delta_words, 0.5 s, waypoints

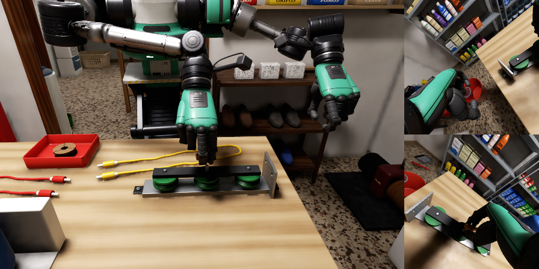R 8 293 439, 1 100 0, 5 0 -100, 9, tips 15 34 124, 24 57 126, 6 59 125, -10 43 56, -22 42 51. L 263 258 502, 0 100 0, -5 0 100, 22, tips 17 -21 107, 17 -72 108, 7 -44 74, -10 -40 66, -21 -40 59. Base. Camera 383, 0 49 87, 100 0 0

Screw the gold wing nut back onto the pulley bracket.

R right 1 up 3 tipnear 2 tipleft 1 close 9t501512496i498493497m500494497r500500500l500500500 L away 1 close 1t500500500i500500500m500500500r500500499l500500500 B500500500
